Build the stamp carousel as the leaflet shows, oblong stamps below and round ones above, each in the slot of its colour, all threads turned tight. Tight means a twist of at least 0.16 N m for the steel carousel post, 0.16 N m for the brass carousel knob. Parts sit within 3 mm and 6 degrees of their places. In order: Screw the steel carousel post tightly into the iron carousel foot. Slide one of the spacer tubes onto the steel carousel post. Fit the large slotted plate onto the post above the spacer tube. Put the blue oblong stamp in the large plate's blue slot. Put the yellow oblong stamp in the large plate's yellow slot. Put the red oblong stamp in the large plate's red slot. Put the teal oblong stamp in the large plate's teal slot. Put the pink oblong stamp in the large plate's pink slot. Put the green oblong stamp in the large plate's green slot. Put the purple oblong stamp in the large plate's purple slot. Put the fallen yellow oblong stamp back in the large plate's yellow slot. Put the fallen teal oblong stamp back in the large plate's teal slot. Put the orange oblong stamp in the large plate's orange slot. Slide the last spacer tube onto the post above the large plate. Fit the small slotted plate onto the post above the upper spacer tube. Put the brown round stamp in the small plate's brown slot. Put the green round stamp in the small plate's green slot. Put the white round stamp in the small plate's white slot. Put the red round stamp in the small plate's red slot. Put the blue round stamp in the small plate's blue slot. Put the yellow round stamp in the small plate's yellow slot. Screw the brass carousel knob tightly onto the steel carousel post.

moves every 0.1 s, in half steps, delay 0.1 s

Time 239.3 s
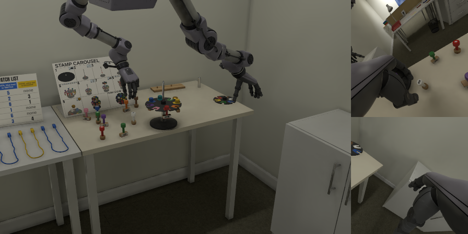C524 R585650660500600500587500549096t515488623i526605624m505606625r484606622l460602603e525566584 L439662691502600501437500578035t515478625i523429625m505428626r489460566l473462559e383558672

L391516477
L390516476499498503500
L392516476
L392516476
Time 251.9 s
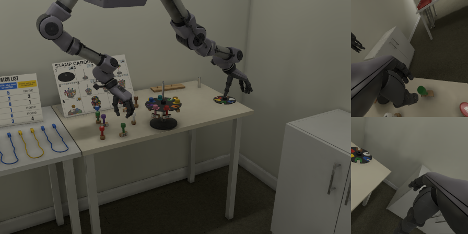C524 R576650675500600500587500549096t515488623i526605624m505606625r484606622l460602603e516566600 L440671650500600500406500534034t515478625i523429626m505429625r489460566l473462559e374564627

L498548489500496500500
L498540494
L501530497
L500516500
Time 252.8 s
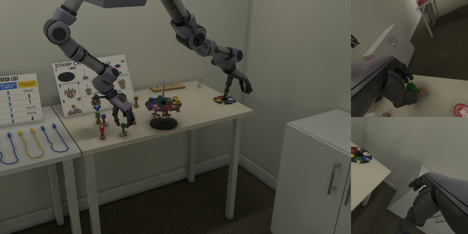C524 R576650675500600500587500549096t515488623i526605624m505606625r484606622l460602603e516566600 L440682649500600500405500532033t515477625i523429626m505429625r489460566l473462559e380569629

Lt500494500i499506500m500505500
Lt500495500i499506500m500505500
Lt500495500i499506500m500505500
Lt500499500i500502500m500505500
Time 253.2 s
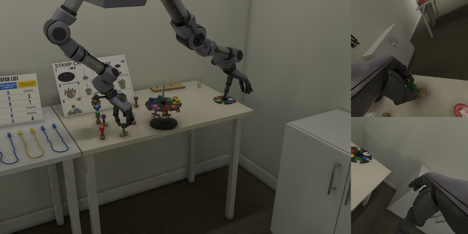C524 R576650675500600500587500549096t515488623i526605624m505606625r484606622l460602603e516566600 L440682649500600500405500532020t515471625i522436626m505435625r489460566l473462559e380569629

Lt501496499i500503499m500501499
Lt501491497i500505498m500502498r500500498l500500499
Lt501487496i500506498m500503498r500500497l500500497
Lm500504498
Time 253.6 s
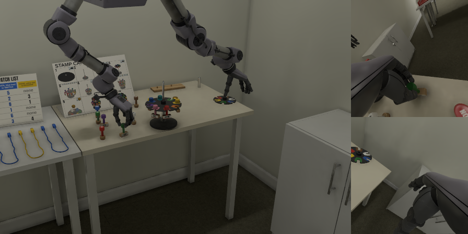C524 R576650675500600500587500549096t515488623i526605624m505606625r484606622l460602603e516566600 L440682649500600500405500532018t515470625i522438626m505437625r489460566l473462559e380569629

Li499507498m500505498r500500497
Lr500500497l500500498
Ll500500498
Lt502488497r500500497l500500498
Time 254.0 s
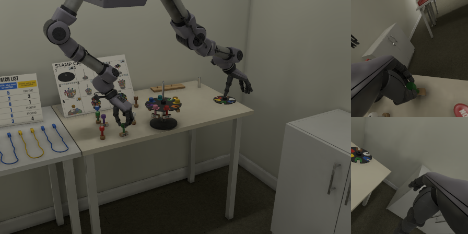C524 R576650675500600500587500549096t515488623i526605624m505606625r484606622l460602603e516566600 L440682649500600500405500532017t514469624i522438626m505437625r489460562l473462556e380569629

L500496500t502489497l500499498
L500476500t502490497r500499497l500499498
L502454503500502500500t501491498i500506498m500504499r500499497l500499498
L515440519500512500500l500499498
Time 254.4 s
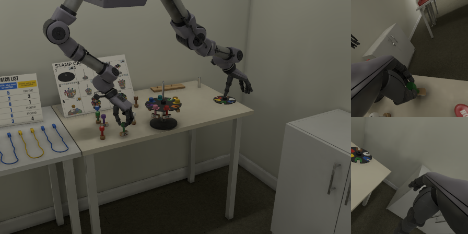C524 R576650675500600500587500549096t515488623i526605624m505606625r484606622l460602603e516566600 L440681649500600500405500532017t515469624i522438626m505437625r489460559l473462553e379568628

L529436538500524500500t501492498m500503499r500499499
L540436551500532500500i500505499l500499500
L543436556500538500500t501492498r500499501
L544438555500538500500i500504499r500500501l500500501
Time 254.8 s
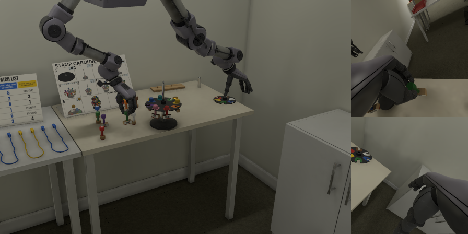C524 R576650675500600500587500549096t515488623i526605624m505606625r484606622l460602603e516566600 L445667655500600500411500546017t515470625i522438626m505437625r488458557l472460551e376567632

L546440556500538500500
L543442556498536501500t501493498
L545444559498536501500
L545452559500536500500r500500501
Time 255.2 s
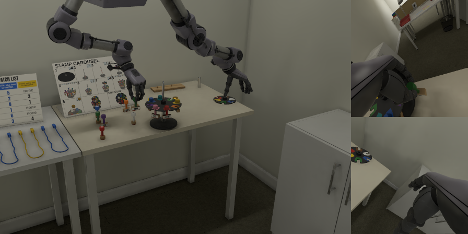C524 R576650675500600500587500549096t515488623i526605624m505606625r484606622l460602603e516566600 L455654667500600500428500569017t515470625i522438626m505437625r488458558l472460552e378571647

L548458560499538498500l500501501
L549468561498538501500
L551478565498536501500
L554488565500536500500
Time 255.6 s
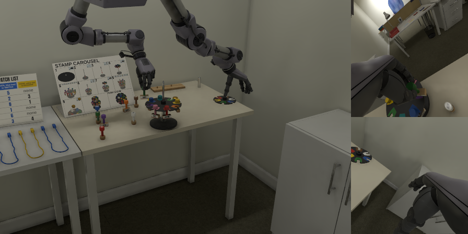C524 R576650675500600500587500549096t515488623i526605624m505606625r484606622l460602603e516566600 L464645680500600500449500586018t515470624i522438626m505437625r488458558l473461553e388576663

L553496568500538500500
L553506568500538500500
L555512572500536500500
L556518573500536500500
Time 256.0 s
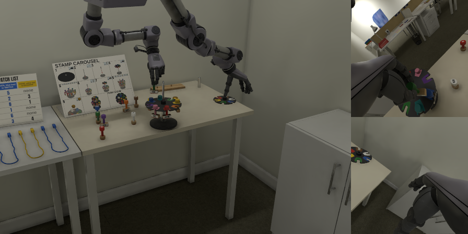C524 R576650675500600500587500549096t515488623i526605624m505606625r484606622l460602603e516566600 L476644695500600500475500597018t515470624i522438626m505437625r488458558l473461553e409581674

L556518569503536501500
L546516556503530501500
L535512544501524502500
L517506523
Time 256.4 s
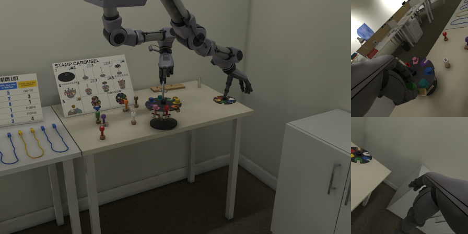C524 R576650675500600500587500549096t515488623i526605624m505606625r484606622l460602603e516566600 L487647709500600500500500600018t515470624i522438626m505437625r488458558l473461553e434581682

L506502506502504499500
hold
hold
B501499500
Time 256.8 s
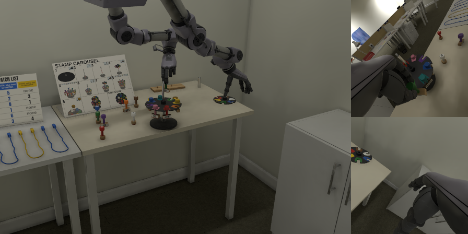C524 R576650675500600500587500549096t515488623i526605624m505606625r484606622l460602603e516566600 L489648712500600500506500600018t515470624i522438626m505437625r488458558l473461553e440580683

B507493500
B516484500
B522478500
B522479500
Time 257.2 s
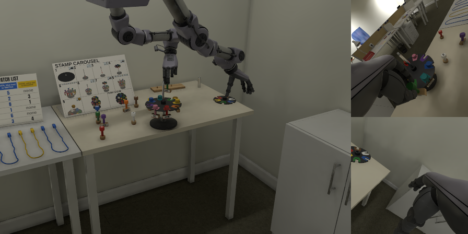C524 R579651674500600500587500549096t515488623i526605624m505606625r484606622l460602603e520566599 L493648711500600500506500600018t515470624i522438626m505437625r488458558l473461553e443580682

B513487500
hold
hold
hold
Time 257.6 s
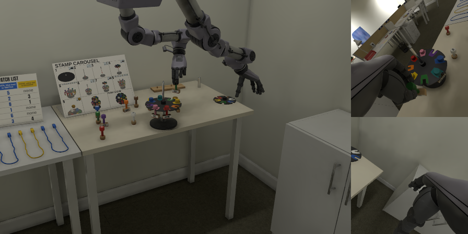C524 R589650672500600500587500549096t515488623i526605624m505606625r484606622l460602603e529566596 L502648708500600500506500600018t515470624i522438626m505437625r488458558l473461553e452580679

hold
hold
Lt500493499
hold
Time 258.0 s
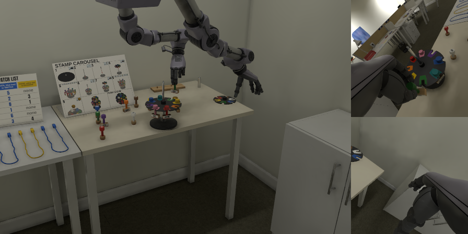C524 R588650672500600500587500549096t515488623i526605624m505606625r484606622l460602603e528566596 L501648709500600500506500600018t515470624i522438626m505437625r488458558l473461553e451580679

hold
hold
L500530500
L500560500
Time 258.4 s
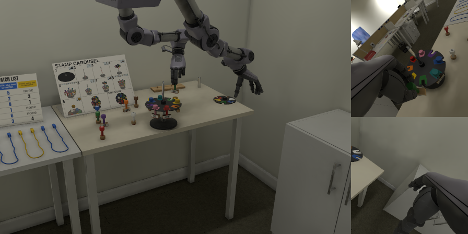C524 R588650672500600500587500549096t515488623i526605624m505606625r484606622l460602603e528566596 L501649709500600500506500600018t514470625i522438626m505437625r488458558l473461553e451580679

L502570499
L503560501
L501536502
hold
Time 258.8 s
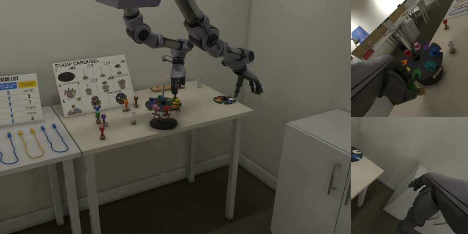C524 R588650672500600500587500549096t515488623i526605624m505606625r484606622l460602603e528566596 L501662709500600499506501600018t514470625i522438626m505437625r488458558l473461553e459578680

hold
hold
L491500487499494503500
L484502475499488506500
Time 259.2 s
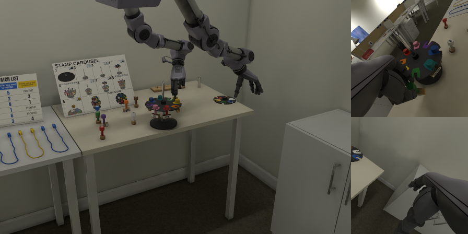C524 R588650672500600500587500549096t515488623i526605624m505606625r484606622l460602603e528566596 L501663709500600500505500600018t514470625i522438626m505437625r488458558l473461553e460578680

L481504470500490504500
L483504473
L486504474
L486504474
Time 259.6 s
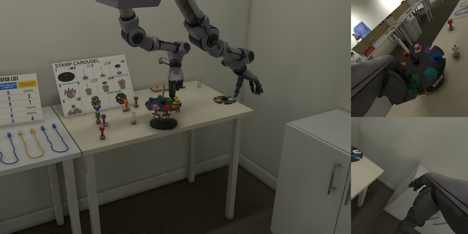C524 R588650672500600500587500549096t515488623i526605624m505606625r484606622l460602603e528566596 L497663702498600500500500600018t514470625i522438626m505437625r488458558l473461553e453581676

L491508482
L496512493t501494499i500503499m500501500
Lt500498500i500501500
Lt500501500i500499500m500499500
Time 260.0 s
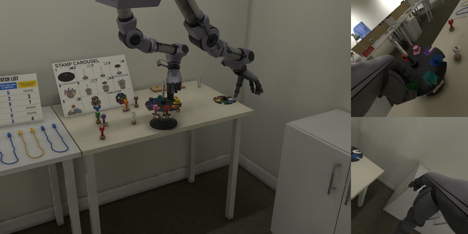C524 R588650672500600500587500549096t515488623i526605624m505606625r484606622l460602603e528566596 L496665699498600500500500600018t514470625i522438626m505437625r488458558l473461553e451582673

L500500500
Lt500501500i500499500m500499500
Lt500501500i500499500m500499500
Lt500503500i500497500m500497500
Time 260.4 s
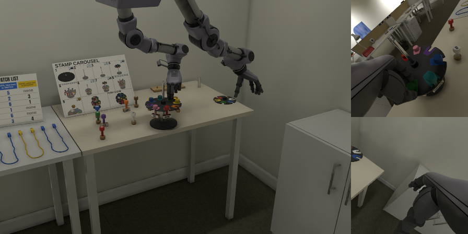C524 R588650672500600500587500549096t515488623i526605624m505606625r484606622l460602603e528566596 L496665699498600500500500600021t514472625i522437626m505436625r488458558l473461553e451582673

Lt500506500i501493500m500493500r500501502l500501502
Li501492500m500493500r500501505l500501504
Lt501504500m500496500r500501505l500501505
Lt501501499i500498500r500501505
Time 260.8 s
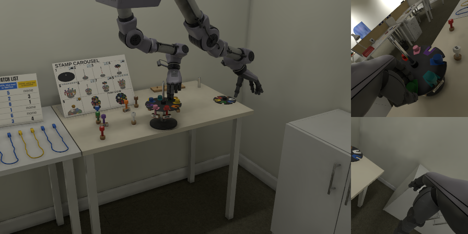C524 R588650672500600500587500549096t515488623i526605624m505606625r484606622l460602603e528566596 L496665699498600500500500600033t514477625i523429626m505429625r489459562l473462556e451582673

Ll500500502
Ll500500501
Lr500500501l500500501
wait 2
L500478500
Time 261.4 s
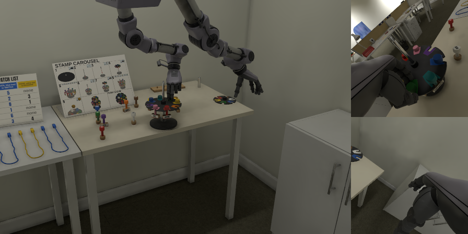C524 R588650672500600500587500549096t515488623i526605624m505606625r484606622l460602603e528566596 L496665699498600500500500600034t515478624i523429626m505429625r489460566l473462559e451582673

L497454502
L474448514500498500500
L449454528499496498500
L423466535499496498500
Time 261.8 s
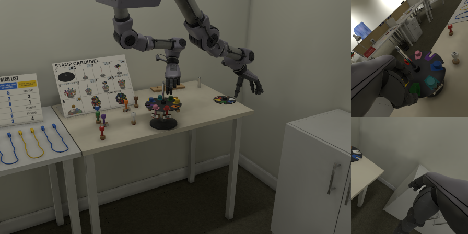C524 R588650672500600500587500549096t515488623i526605624m505606625r484606622l460602603e528566596 L493657701498600500499500600034t515478624i523429626m505429625r489460566l473462559e445583673

L408482530500494500500
L400498507498494501500
L400510481499494498500
L404518462499494498500
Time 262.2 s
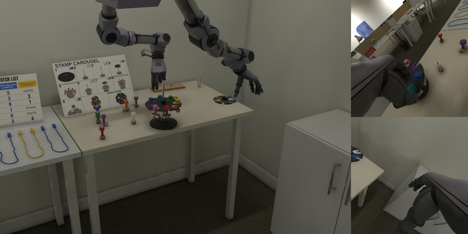C524 R588650672500600500587500549096t515488623i526605624m505606625r484606622l460602603e528566596 L473654705498600500495500600034t515478624i523429626m505429625r489460566l473462559e424579679

L405522456500496500500
L406524453500496500500
L409524454499494498500
L409522454499494498500
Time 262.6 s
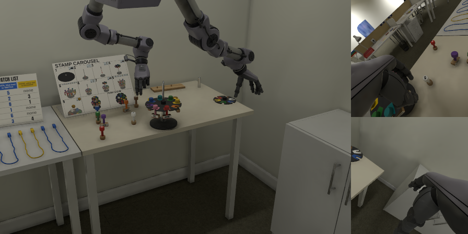C524 R588650672500600500587500549096t515488623i526605624m505606625r484606622l460602603e528566596 L453658696499600500491500600034t515478624i523429626m505429625r489460566l473462559e403573676

L406522453500494500500
L409522454500496500500
L409524454500496500500
L409524454499496498500
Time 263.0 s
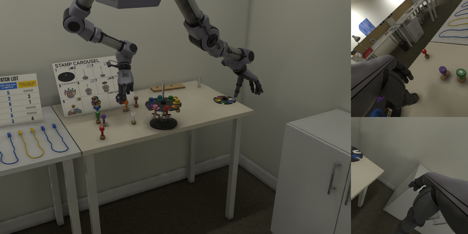C524 R588650672500600500587500549096t515488623i526605624m505606625r484606622l460602603e528566596 L433663686499600500487500599034t515478624i523429626m505429625r489460566l473462559e388565672

L410522456499494498500
L425516465
L444512472500498500500
L471508485
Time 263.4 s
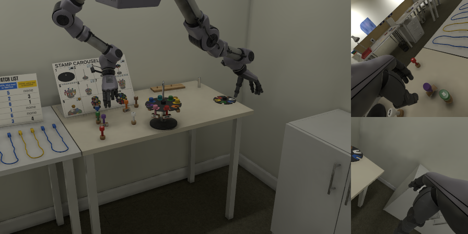C524 R588650672500600500587500549096t515488623i526605624m505606625r484606622l460602603e528566596 L416667677500600500484500599034t515478624i523429626m505429625r489460566l473462559e379558668

hold
L500500500
hold
L500502500
L494520499
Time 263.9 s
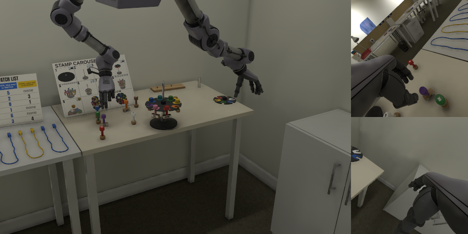C524 R588650672500600500587500549096t515488623i526605624m505606625r484606622l460602603e528566596 L414668676500600500484500599034t515478624i523429626m505429625r489460566l473462559e377557667

L489540498501502502500
L489550498501504502500
L492548498
L494542499500502500500
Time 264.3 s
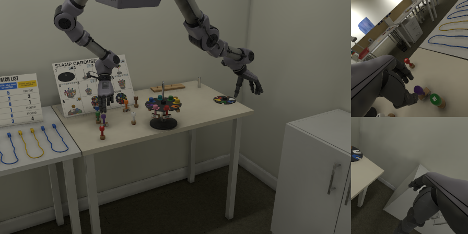C524 R588650672500600500587500549096t515488623i526605624m505606625r484606622l460602603e528566596 L412675676499600500485500599034t515478624i523429626m505429625r489460566l473462559e382562664

L498530497
L500516500
L500506500
hold
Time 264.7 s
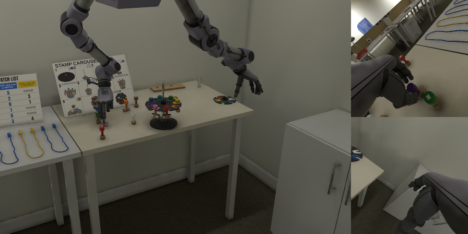C524 R588650672500600500587500549096t515488623i526605624m505606625r484606622l460602603e528566596 L411682675500600500486500599034t515478624i523429626m505429625r489460566l473462559e387567663

Lt500499500i500504500m500502500
Lt500496500i499507499m500505500
Lm500505500
Lt500496500i499506500m500505500
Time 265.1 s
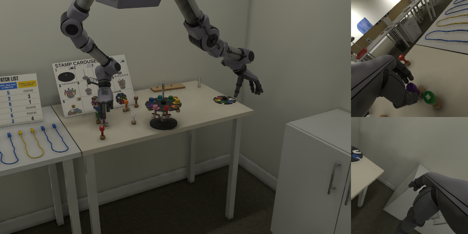C524 R588650672500600500587500549096t515488623i526605624m505606625r484606622l460602603e528566596 L411682675500600500486500599030t515477624i522432626m505430625r489460566l473462559e387567662

Lt500496500i500504500m500505500
Lt500496500i500504500m500505500
Lt500496500i499506500m500505500
Lt500501500m500501500
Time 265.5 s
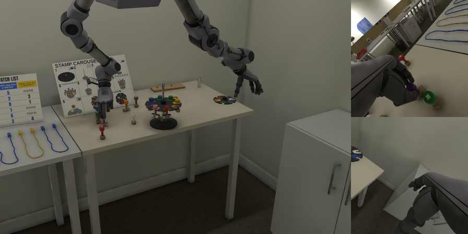C524 R588650672500600500587500549096t515488623i526605624m505606625r484606622l460602603e528566596 L411682675500600500486500599020t515472624i522438625m505437626r489460566l473462559e387567662

Lt500497499i500501499m500502499
Lt501492498i500501498m500503498r500500498l500500499
Lt501489498r500500497l500500497
Lt501491498i500502499
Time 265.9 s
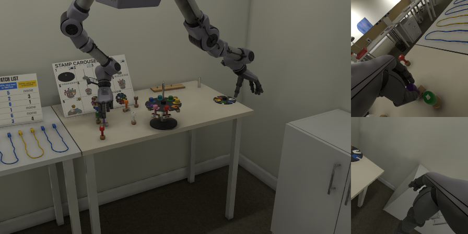C524 R588650672500600500587500549096t515488623i526605624m505606625r484606622l460602603e528566596 L411682675499600500486500599019t515472624i522439625m505438625r489460566l473462559e387567662

Li500504499m500504498r500500497
Lm500505498r500500497l500500498
Ll500500498
L500496500r500500497l500500498
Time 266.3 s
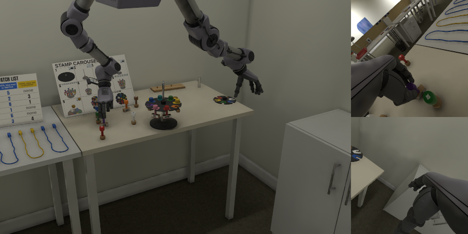C524 R588650672500600500587500549096t515488623i526605624m505606625r484606622l460602603e528566596 L411682675499600500486500599017t515470624i522439625m505437625r489460562l473462556e387567662

L500476500t500494499m500504499l500499498
L503458501500498500500i500503500r500499497l500499498
L514458500500488500500
L529468498500474500500r500499499l500499499
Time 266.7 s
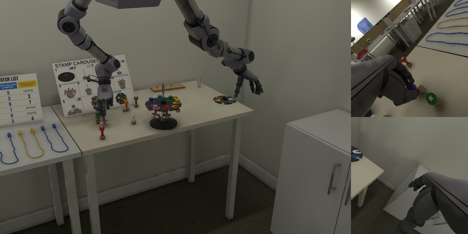C524 R588650672500600500587500549096t515488623i526605624m505606625r484606622l460602603e528566596 L411677675499600500486500599018t515471624i522439625m505438625r488459558l473462553e383564663

L540478496500466500500r500499500
L540484496500464500500
L544484495501462497500
L542484495501462497500i500502499m500503499
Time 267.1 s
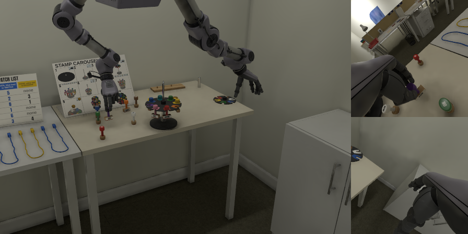C524 R588650672500600500587500549096t515488623i526605624m505606625r484606622l460602603e528566596 L417672675499600500468499595018t515471624i522439626m505438625r488458557l472461553e379560665

L540486496500462500500r500500501
L543486496500462500500t500494499
L543484496499462498500
L543484496499462498500
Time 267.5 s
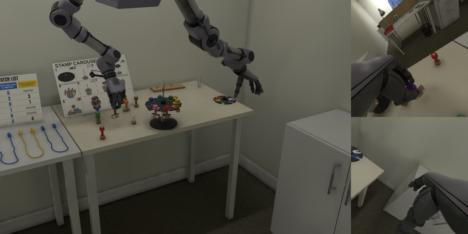C524 R588650672500600500587500549096t515488623i526605624m505606625r484606622l460602603e528566596 L428669674499600500440499580018t515471624i522439625m505437626r488458558l472461552e377557664

L542486495500462500500
L542486495502462499500
L543486496502462499500
L542488499502462499500
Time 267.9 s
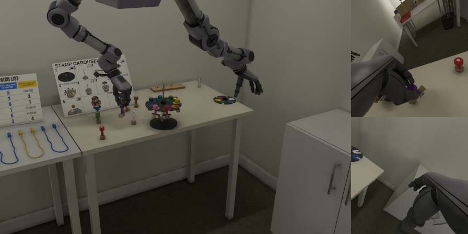C524 R588650672500600500587500549096t515488623i526605624m505606625r484606622l460602603e528566596 L437666673499600500420500560018t515471625i522439625m505437626r488458558l472461552e375556660

L545492500500462500500
L546492501500462500500
L545492504502462499500
L543494504502462499500
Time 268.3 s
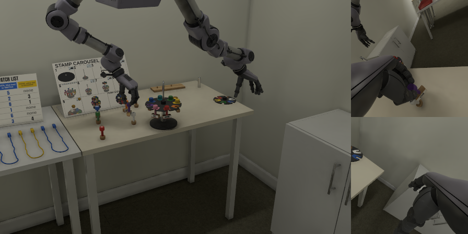C524 R588650672500600500587500549096t515488623i526605624m505606625r484606622l460602603e528566596 L446663673499600500406499535018t515471625i522439625m505437626r488458558l472461552e376559652

L543498504500462500500
L544498505499464498500
L538500507502470499500
L525500505502478499500
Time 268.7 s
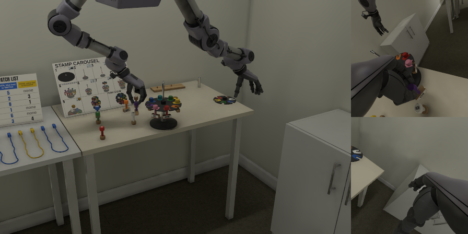C524 R588650672500600500587500549096t515488623i526605624m505606625r484606622l460602603e528566596 L455663674500600499400500508018t515471625i522439625m505437626r488458558l472461552e380563642

L513500501500488500500
L504500502
hold
hold
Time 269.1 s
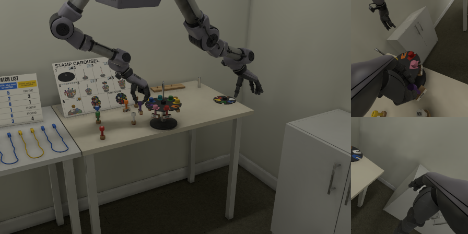C524 R588650672500600500587500549096t515488623i526605624m505606625r484606622l460602603e528566596 L459663675500600500400500497018t515471625i522439625m505437626r488458558l472461552e383565638

L518502505503502501500
L536502508504504500500
L541502509
L531502508
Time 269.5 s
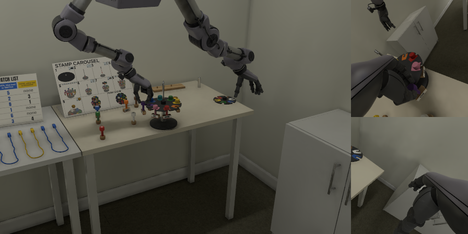C524 R588650672500600500587500549096t515488623i526605624m505606625r484606622l460602603e528566596 L464663676500600501400500499018t515471625i522439625m505437626r488458558l472461552e386567638

L527502509500502500500
L528504506
L519508504
L507512503t501496499i500501500m500503499l500500501
